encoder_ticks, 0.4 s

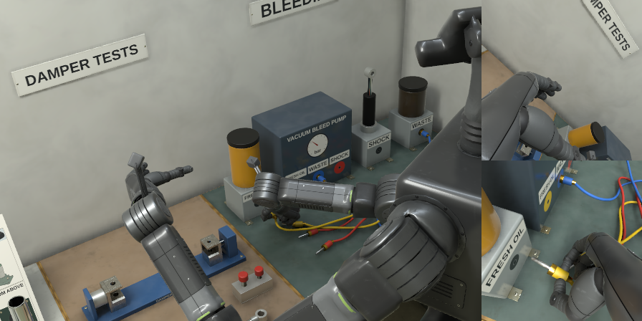R joints 37 -1 -28 59 -19 -96 144, 570 -193 36, 48 0 -88, -36 -91 -20, 3, tips 18 34 106, 19 58 107, 6 45 63, -11 43 56, -22 42 51. L joints 38 25 -9 95 68 -61 66, 588 141 387, 14 -97 -17, -96 -18 21, 96, tips 15 12 123, 21 -106 124, 4 -106 125, -13 -107 122, -28 -104 102. Torso joints 396. Base. Camera -274 889 1124, 55 -63 -54, -79 -61 -8
2466,2041,1734,2725,1829,955,3684,3,18,34,106,19,58,107,6,45,63,-11,43,56,-22,42,51,2484,2332,1948,3125,2818,1354,2794,96,15,12,123,21,-106,124,4,-106,125,-13,-107,122,-28,-104,102,396,0,0,2048

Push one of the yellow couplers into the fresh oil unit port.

2465,2038,1735,2732,1830,952,3682,0,20,49,99,23,41,96,6,45,63,-11,44,55,-21,41,52,2484,2332,1948,3123,2819,1354,2793,96,15,12,123,21,-106,124,4,-106,125,-13,-107,122,-28,-104,102,396,0,0,2048
